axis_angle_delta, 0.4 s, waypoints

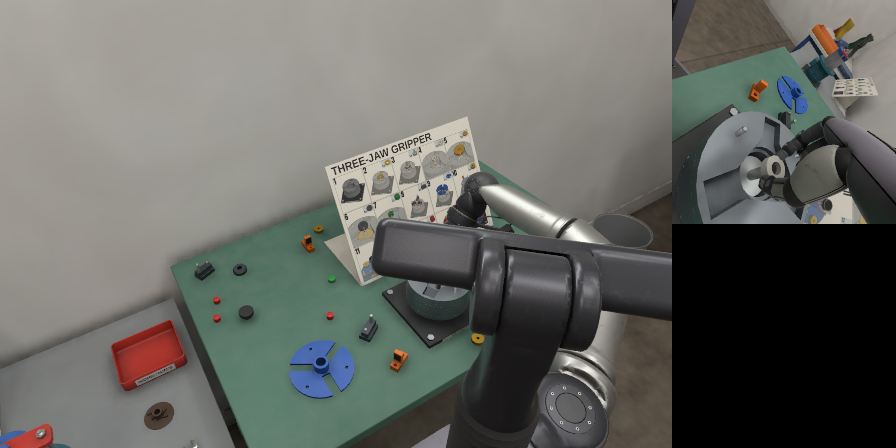R 471 -322 957, 0 0 -100, -1 100 0, 11, tips 13 23 104, 13 56 105, 6 37 53, -9 35 47. Base. Camera -79 202 1721, 69 -35 -64, -49 -87 -5

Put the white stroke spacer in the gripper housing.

position: 0.0 0.0 -1.1; gripper: 0.0; thumb: 0.1 1.0 -0.2; index: 0.2 -1.1 -0.3; middle: 0.0 0.0 0.0; ring: 0.0 0.0 0.0
base: 0.0 0.0 0.0
